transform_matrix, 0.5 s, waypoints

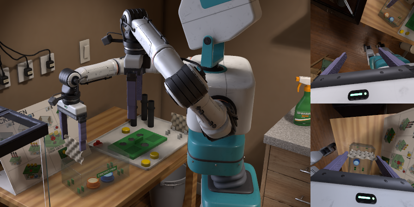R 571 -48 215, 0 0 -100, 74 -67 0, 110. L 300 220 500, 0 0 -100, 0 -100 0, 128. Base. Camera 135 1491 1063, 8 -91 -40, -100 -9 2
right matrix: 0.669 0.743 0.000 0.571 0.743 -0.669 -0.005 -0.048 -0.003 0.003 -1.000 0.215; gripper: 0.110
left matrix: 1.000 0.000 0.001 0.300 0.000 -1.000 0.000 0.220 0.001 0.000 -1.000 0.500; gripper: 0.128
base: 0.000 0.000 0.000

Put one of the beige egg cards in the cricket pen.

right matrix: 0.669 0.743 0.005 0.573 0.743 -0.669 0.006 -0.048 0.008 -0.001 -1.000 0.144; gripper: 0.107
left matrix: 1.000 0.000 0.001 0.300 0.000 -1.000 -0.001 0.220 0.001 0.001 -1.000 0.500
